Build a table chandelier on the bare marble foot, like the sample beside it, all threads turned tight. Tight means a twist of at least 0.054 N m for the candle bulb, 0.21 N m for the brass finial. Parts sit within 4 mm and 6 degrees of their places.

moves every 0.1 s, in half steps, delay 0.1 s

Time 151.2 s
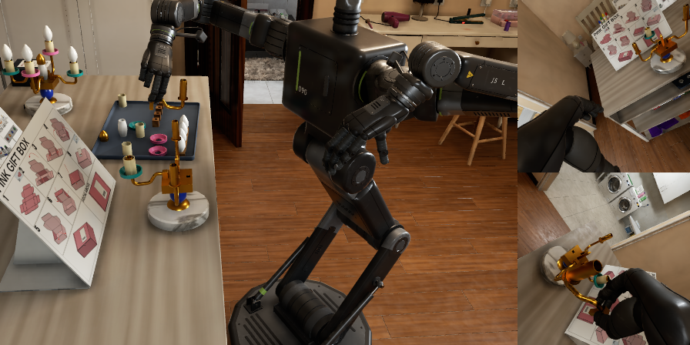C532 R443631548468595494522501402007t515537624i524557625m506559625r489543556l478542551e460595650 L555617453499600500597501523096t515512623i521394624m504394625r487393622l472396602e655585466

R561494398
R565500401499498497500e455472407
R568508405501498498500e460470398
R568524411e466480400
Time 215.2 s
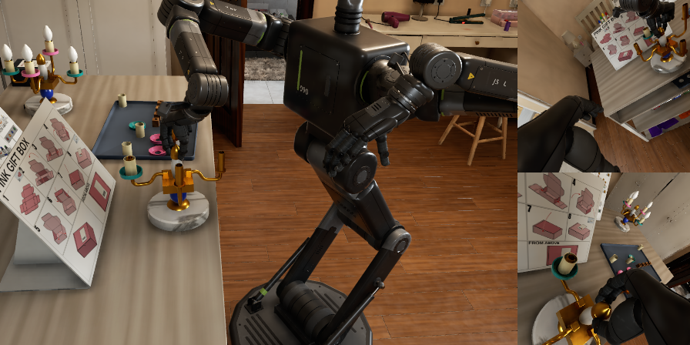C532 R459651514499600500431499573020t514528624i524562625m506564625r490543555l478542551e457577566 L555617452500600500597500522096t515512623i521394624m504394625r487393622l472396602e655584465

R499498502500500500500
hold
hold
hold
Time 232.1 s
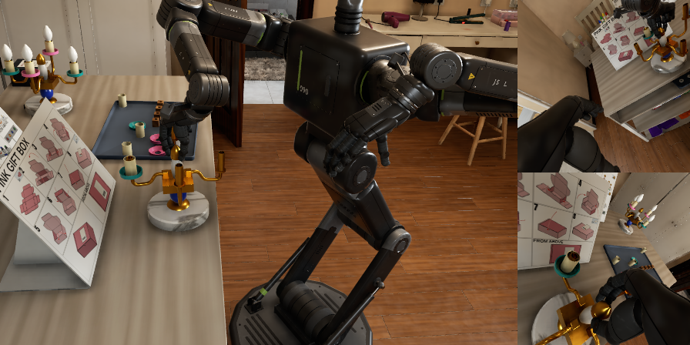C532 R459652514500600500424500565023t516526624i524564625m506565625r490543556l478542551e456578568 L556617452499600500597501523096t515512623i521394624m504394625r487393622l472396602e655584465

R499500504500408500500t499499500i500503500m500503500e488478549
R499498504500392500500t499497499i500504500m500504500
R499498502500388500500
R499498502500388500500t500498500i500502500m500503500r500499501l500499501e477492594
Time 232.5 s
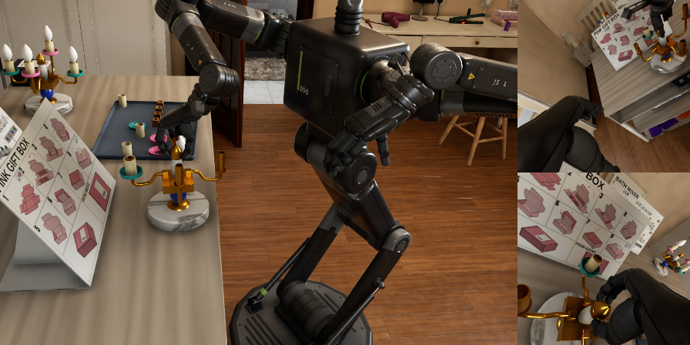C532 R459652514500600501400500502030t515523624i524568625m506568625r490543556l478542551e453575580 L556617452499600500597501522096t515512623i521394624m504394625r487393622l472396602e655585465

R499500502501388498500i500502500r500499502
R497498501499388497500r500498506l501498505e485504609
R497500501499388497500r500499504l501499503
R497498501498394499500i500501501l501499506
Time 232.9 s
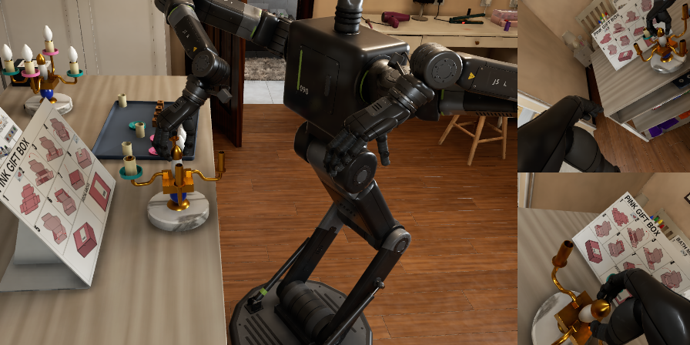C532 R460652515500600501427501432032t515523624i524570625m506570625r490541560l478540554e450575600 L556617452499600500597501522096t515512623i521394624m504394625r487393622l472396602e655584465

R497500501500402500500r500498503l500499504e501504566
R497500501499414497500r500498504l500499504e508488540
R496498499499424497500l500500502
R496498499498432499500
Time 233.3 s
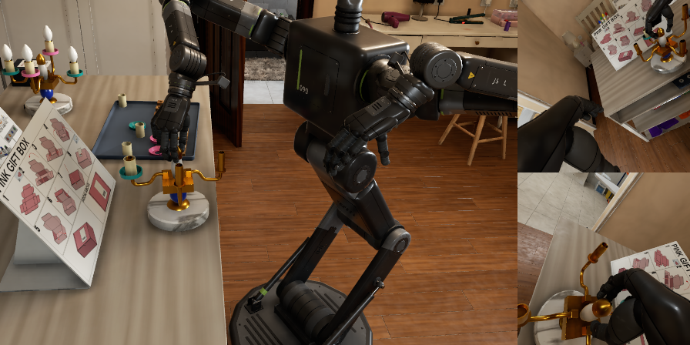C532 R460652515500600501480501402033t515523624i524570626m506570625r490539564l478539559e450575610 L556617452499600500597501523096t515512623i521394624m504394625r487393622l472396602e655584465

R496498499498432499500r500501501e486554516
R496498499498430499500r500501501e477594518
R497500501500426500500e477606505
R497500503500420500500e482602485
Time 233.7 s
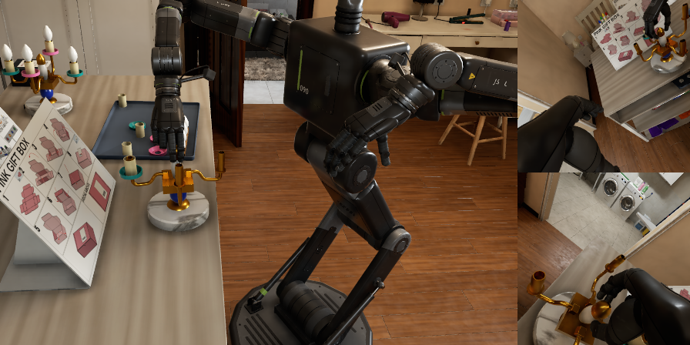C532 R460651514500600501526501404033t515523624i524570626m506570625r490540565l478539559e447589613 L556617452499600500597501523096t515512623i521394624m504394625r487393622l472396602e655584465

R497502501500408500500r500500501
R497502501500394500500
R500500500498388499500
R500498500498386499500
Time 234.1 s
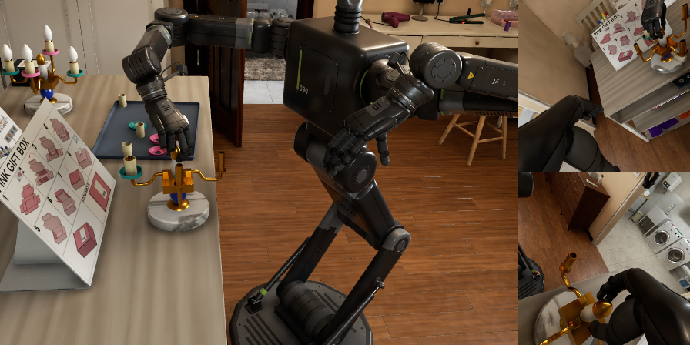C532 R459652515500600500581500442033t515523624i524570626m506570625r490540566l478539559e445602602 L555617452499600500597501523096t515512623i521394624m504394625r487393622l472396602e655584465

R500498500500386500500e507510395
R500500500502394501500e513490397
R500498500502432501500
R497498501
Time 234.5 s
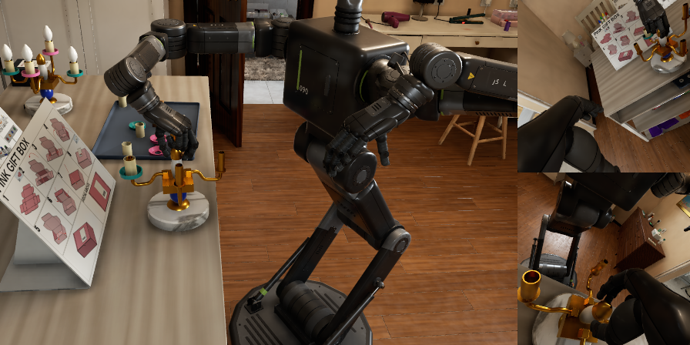C532 R460652514501600500600499504033t515523624i524570626m506570625r490540566l478539559e447602584 L555617452499600500597501523096t515512623i521394624m504394625r487393622l472396602e655584465

hold
hold
hold
hold
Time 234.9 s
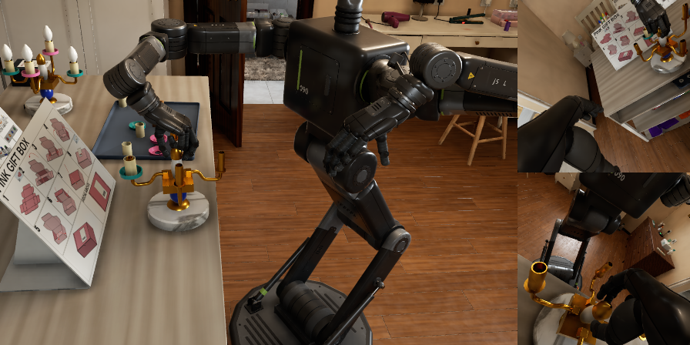C532 R459652515500600500600500506033t515523624i524570626m506570625r490540566l478539559e447602584 L555617452500600500597500522096t515512623i521394624m504394625r487393622l472396602e655584465

hold
R500500500
hold
hold
Ri500498500m500499500
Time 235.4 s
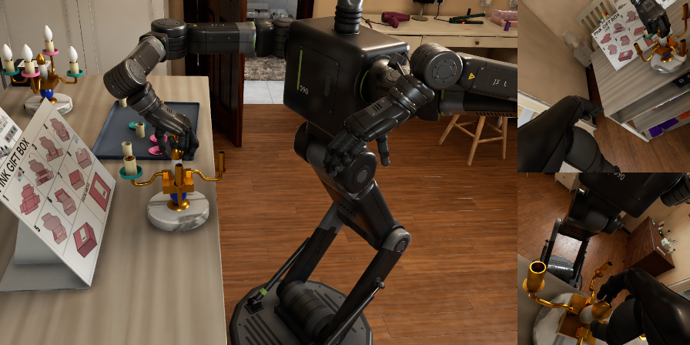C532 R459652514500600501600500506033t515523624i524570626m506570625r490540566l478539559e447602584 L556617452499600500597501523096t515512623i521394624m504394625r487393622l472396602e655584465

Rt500506500i500494500m500495500
Rt500511500i500494500
Rt500507500i500493500m500495500
Rt500499500i500495500m500495500
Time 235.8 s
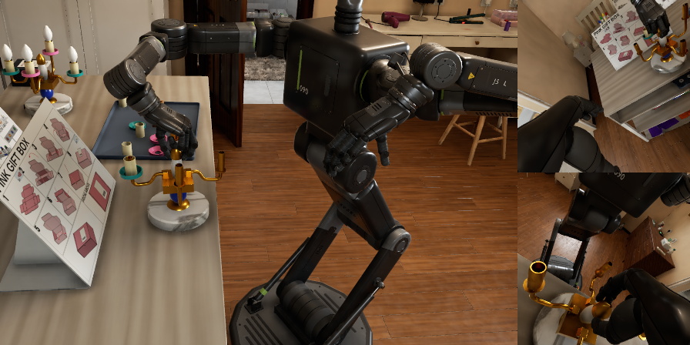C532 R459652514500600501600500506022t515528625i524564626m506566625r490540566l478539559e447602584 L555617452499600500597501522096t515512623i521394624m504394625r487393622l472396602e655584465

Rt500502499i499498499m500499499
Rt501515495i498493497m500494497r500501498l501500499
Rt503528490i498488495m499490495r500500497l501500497
Rt503534486i498484494m499486494
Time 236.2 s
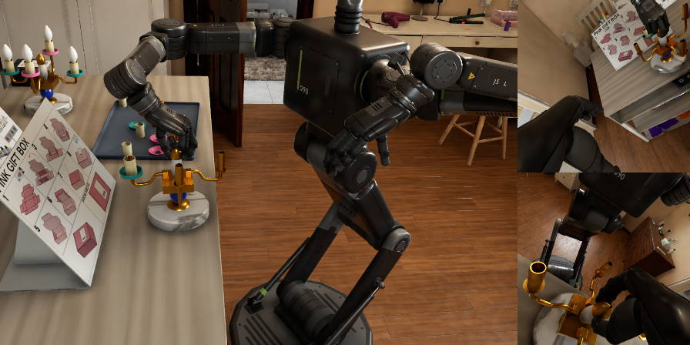C532 R459652514500600501600500506019t516529624i524562625m506564625r490540565l479539558e447602584 L555617452499600500597501523096t515512623i521394624m504394625r487393622l472396602e655584465

R500498500500526500500t503532487r500500497
R500498500500568500500r500500497l500500498e490494562
R499498502497600501500l500500498
R499498502497612501500r500500497l500500498
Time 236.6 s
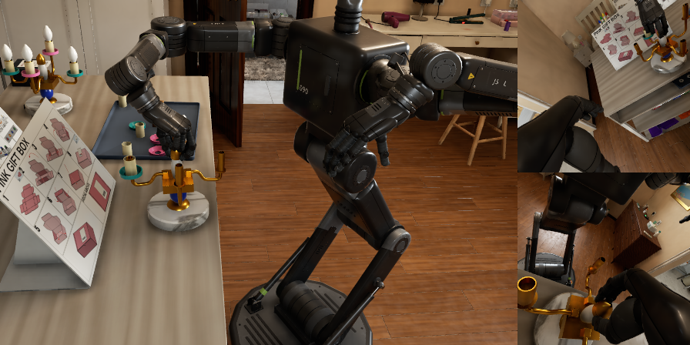C532 R459652514499600501595501469018t515530624i525562625m506564625r491540561l479540555e445602594 L555617452499600500597501522096t515512623i521394624m504394625r487393622l472396602e655584465

R497498501498614499500m499486494l500501498e498478601
R498498499500612500500r499500497l500501498
R498498499500602500500e508452564
R496498499498590499500r500501498l500501498e511444544
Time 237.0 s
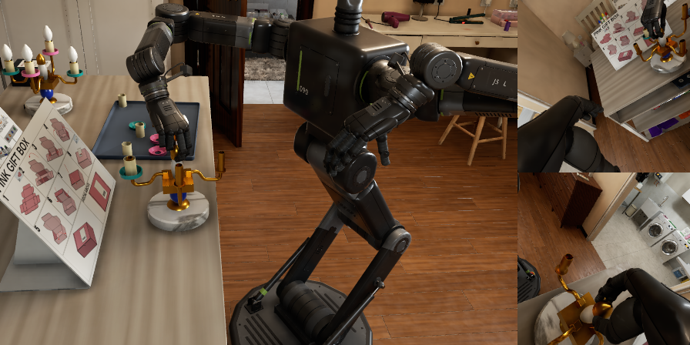C532 R460652514499600501548501412018t515530624i525562625m506564625r490540558l479541553e446596610 L556617452499600500597501523096t515512623i521394624m504394625r487393622l472396602e655585465

R496498501498580499500
R496498501498576499500
R496498501500576500500r499501499l500501499e506470500
R496498501502576501500e500492494
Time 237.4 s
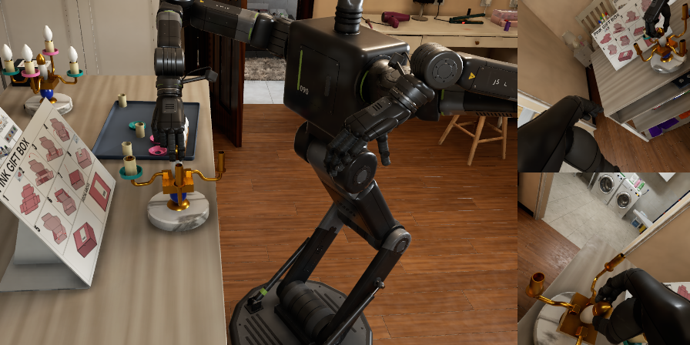C532 R460652514500600500497500400018t515531624i525562625m506564625r490541557l478542551e448586614 L556617452499600500597501523096t515512623i521394624m504394625r487393622l472396602e655584465

R496498501502578501500
R496498501500586500500t504530488r500502499
R495498503499590502500
R495498503499580502500
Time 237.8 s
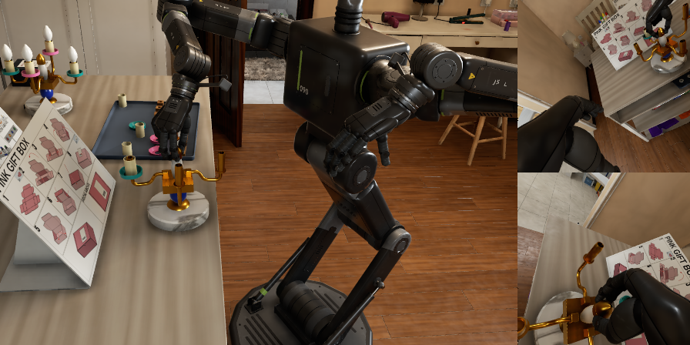C532 R460652514500600501444500417018t515531624i525562625m506564625r490543556l478542551e447587608 L556617452499600500597501523096t515512623i521394624m504394625r487393622l472396602e655584465

R495498503500566500500
R495498503500558500500t504529489e501490446
R494498504500556500500
R494498504502556501500
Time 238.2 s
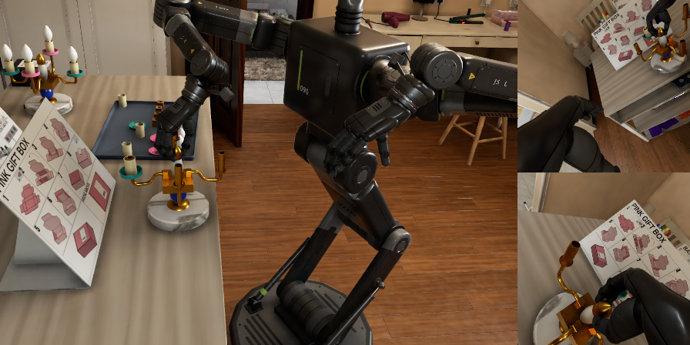C532 R460652514500600500415499447018t515530624i525562625m506564625r490543556l478542551e447585597 L556617452499600500597501522096t515512623i521394624m504394625r487393622l472396602e655584465

R494498504503556499500t504528489i497486495m500486494e509490442
R494498504502556501500
R496498505500556500500t504527489m500487494
R496498505500556500500i496487496
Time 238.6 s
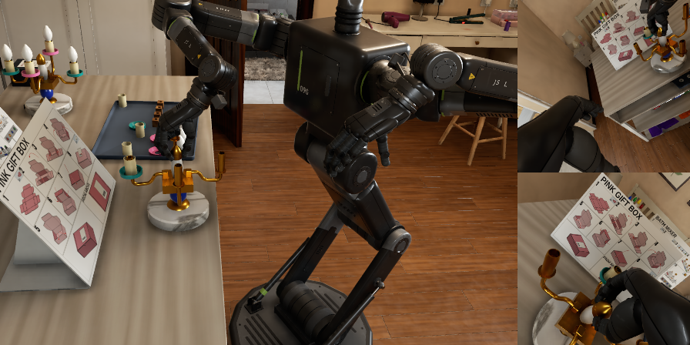C532 R460652514499600500402499481018t513530624i525561625m507565625r490543556l478542551e448585587 L556617452499600500597501523096t515512623i521394624m504394625r487393622l472396602e655584465

R496498505501554498500t505526490i496488496
R496498507503542499500t507526490
R496498507503530499500
R497498508503522499500t508525491i498489496m498487495e509486478
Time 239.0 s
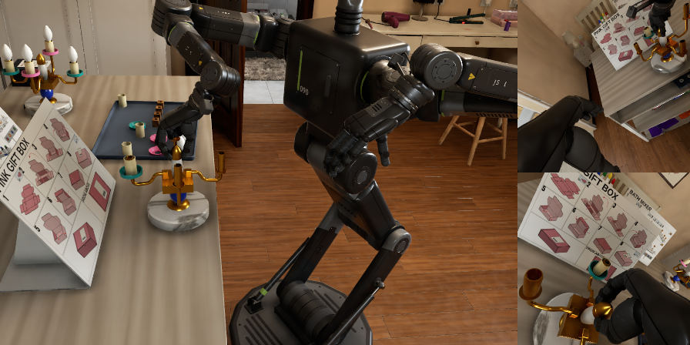C532 R460652513499600500400499510018t512530624i524561625m507565625r490543556l478542551e449586580 L556617452499600500597501523096t515512623i521394624m504394625r487393622l472396602e655584465

R497498508503520499500e511480478
R497498508503520499500t509525491e510478482
R497498508501520498500e510484482
R499498502500494500500e497506503
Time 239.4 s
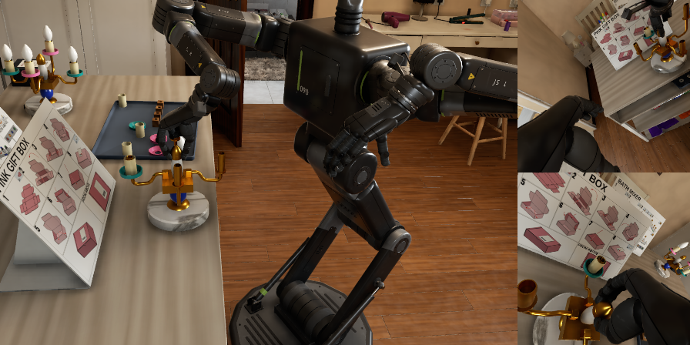C532 R460652513499600500402499522018t512530624i524561625m506565625r490543556l478542551e451583577 L556617452499600500597501522096t515512623i521394624m504394625r487393622l472396602e655584465

Re496508507
hold
hold
hold
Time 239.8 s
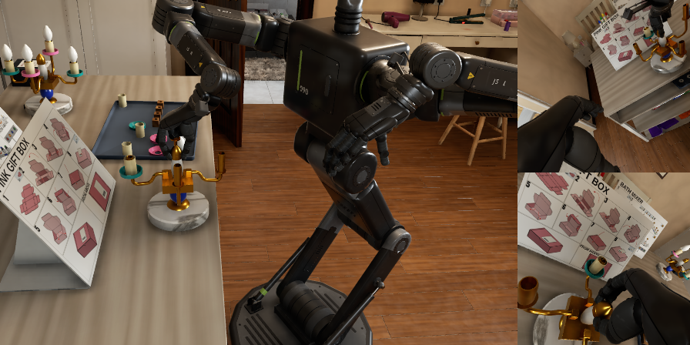C532 R460652513499600499401499516018t513530624i524561625m506565625r490543556l478542551e451584578 L555617452500600500597501522096t515512623i521394624m504394625r487393622l472396602e655584465

R499500504501508498500
R497500508501522498500
R497502509501534496500t509525491
R497504508501538496500
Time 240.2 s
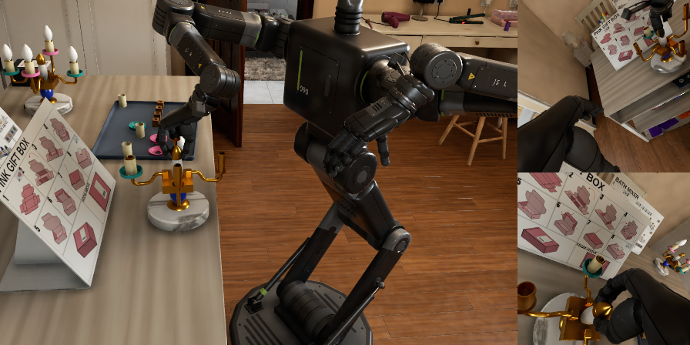C532 R459652513500600500404500527018t513530624i524561625m506565625r490543556l478542551e451585576 L556617452499600500597501523096t515512623i521394624m504394625r487393622l472396602e655584465

R497506508503536499500
R499510508503528499500
R499510508503518499500t510526490
R499508508501514498500
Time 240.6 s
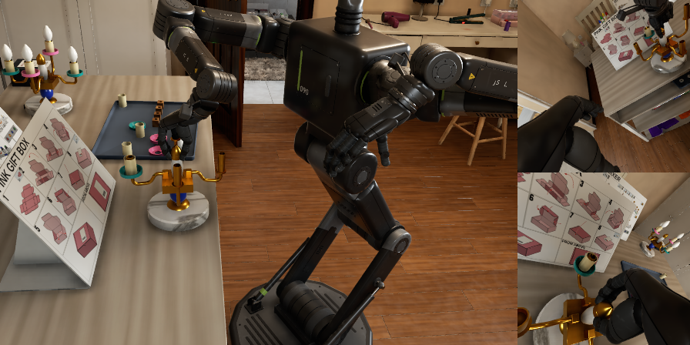C532 R459652513500600500410500544018t513530624i524560625m506565625r490543556l478542551e452586572 L556617452499600500597501523096t515512623i521394624m504394625r487393622l472396602e655584465

R499508508501514498500
R499508508501516498500t511527490m499486494
R499508508501516498500
R501508509503516499500
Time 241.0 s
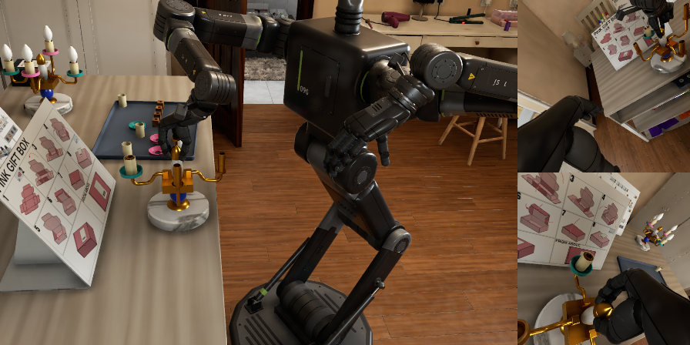C532 R459652513500600499414500552018t513530624i524559625m506565625r490543556l478542551e452587571 L556617452499600500597501523096t515512623i521394624m504394625r487393622l472396602e655584465

R501508509503516499500
R499508508501514496500
R499508508501514496500
R499508508501516498500t512528489i497490496
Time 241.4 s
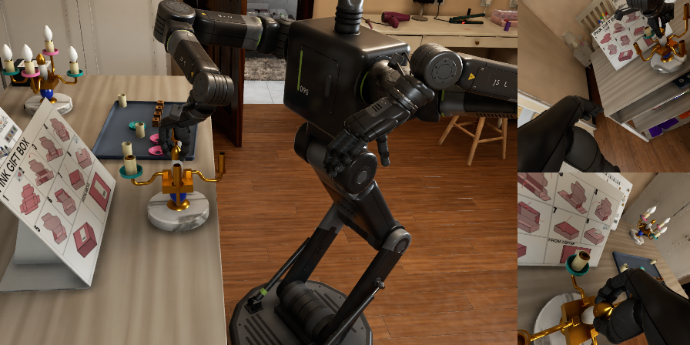C532 R459652513500600500419500559017t513530624i525559625m505564625r490543556l478542551e452588570 L556617452499600500597501523096t515512623i521394624m504394625r487393622l472396602e655584465

R499508508503514499500
hold
hold
R500502506500502500500t511523492i497491497m500489496
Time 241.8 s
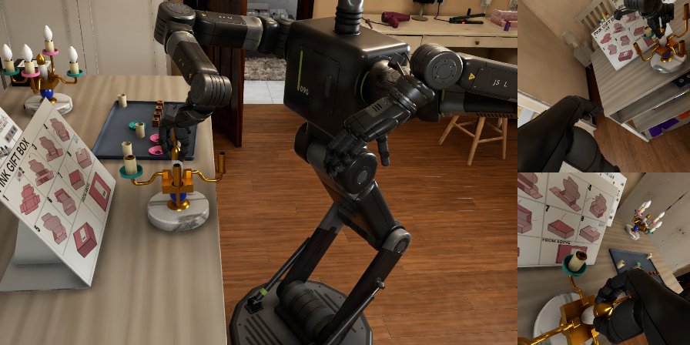C532 R459652513500600500422500563017t513530624i524559624m505564625r490543556l478542551e453588569 L556617452499600500597501523096t515512623i521394624m504394625r487393622l472396602e655584465

R499504508501502498500t504509498i499497499m500496499e504492495
Rt500499500i500501500m500501500e506482496
R501502509t500499500
R502492507t501499500i500502500m500502500e508476496
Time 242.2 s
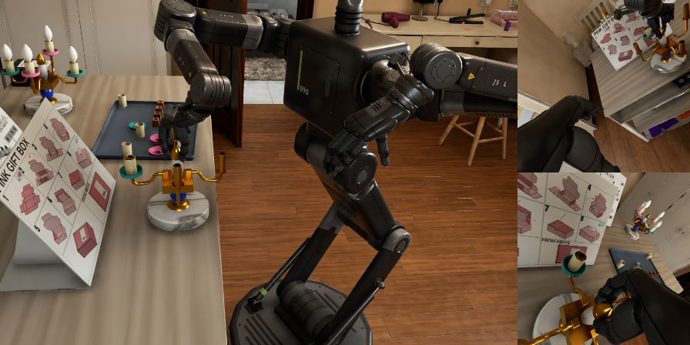C532 R459652514500600500422500563022t512527624i525561625m505565625r490543556l478542551e453586569 L555617452500600500597501522096t515512623i521394624m504394625r487393622l472396602e655584465

R501478504t501499500i500502500m500503500e509468497
R495458503500502500500t500497499i500505500m500506500r500499501l500500501e517444499
R486442504t501492499i499513500m500511500r500498504l501498503e523426506
R465428510500506500500t502485499i499517500m500515500l501497504e528414518
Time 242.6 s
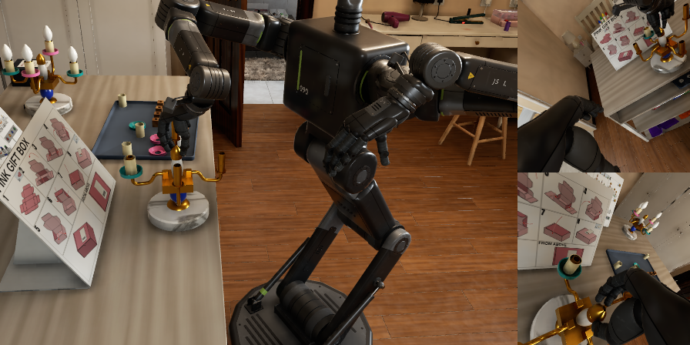C532 R458646515500600500423500564033t513522624i525568625m505571625r490542557l478542552e456576570 L555617452500600500597501522096t515512623i521394624m504394625r487393622l472396602e655585465

R444420515501508498500t502484500i499518500m501517500r500499507l500499503e522426528
R424422521501512498500t501484500i499518500m501518500r500499505l500499502e518436533
R409432527500514500500m501511500r500499504l500500502e510456535
R401444532500516500500m500505500r500500502e500478532
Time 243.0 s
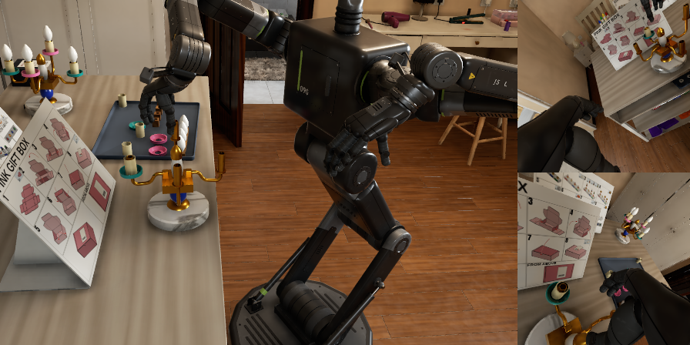C532 R445630518500600500428500569073t515503624i524591625m506592625r490540564l478540556e460563576 L556617452499600500597501522096t515512623i521394624m504394625r487393622l472396602e655584465

R400454536500516500500r500500502l500500502e492496529
R398460542500518500500r500500502e491502527
R398464546499520502500l500500502e491504522
R398470553499522502500e489508520
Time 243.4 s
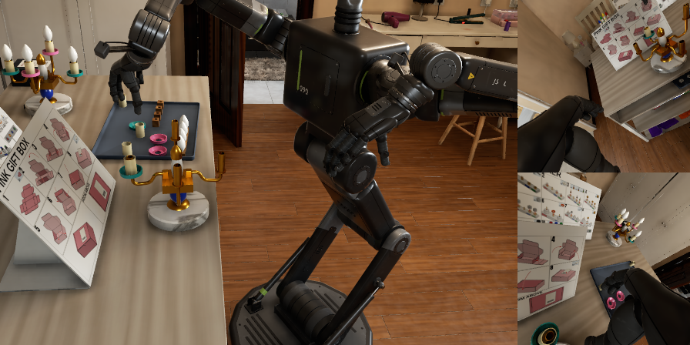C532 R425622526501600500437500578076t515501624i523592625m506593625r490540566l478540558e458563582 L555617452499600500597501522096t515512623i521394624m504394625r487393622l472396602e655584465

R401476558499522502500l501500501e490510518
R404484567502522501500l501500501
R410488574502524501500
R418492582500526500500
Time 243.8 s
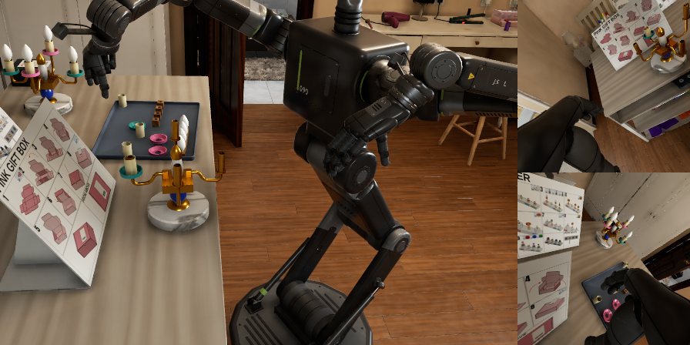C532 R406618538501600501450500587076t515501624i523592625m506593625r490540566l479540559e456566585 L555617452499600500597501523096t515512623i521394624m504394625r487393622l472396602e655585465

R424498589499526502500
R434506596499526502500
R445512602501526503500
R460518609502528501500
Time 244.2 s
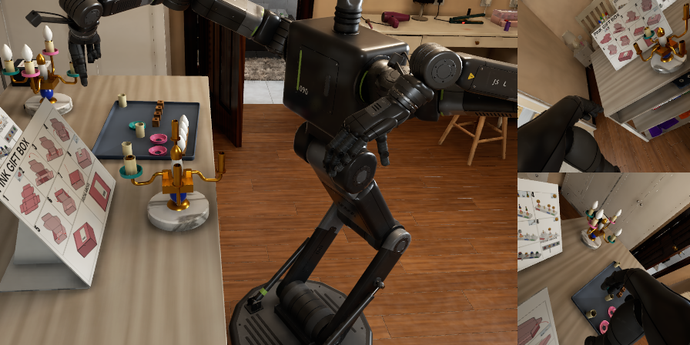C532 R393619557501600500467500594076t515501624i523592625m506593625r490540566l479540559e452570592 L555617452499600500597501522096t515512623i521394624m504394625r487393622l472396602e655585465

R472522609500528500500
R485526609500526500500e496510570
R497532611500524500500e500508578
R508536610500522500500e504506583
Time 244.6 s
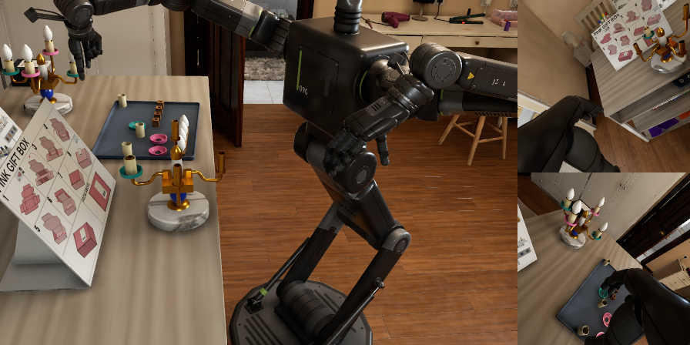C532 R389624579501600500484500599076t515501624i523592625m506593625r490540566l479540559e451572606 L555617452499600500597501523096t515512623i521394624m504394625r487393622l472396602e655585465

R515542608500522500500
R520544604500522500500
R526550599502520501500
R529554596502518501500
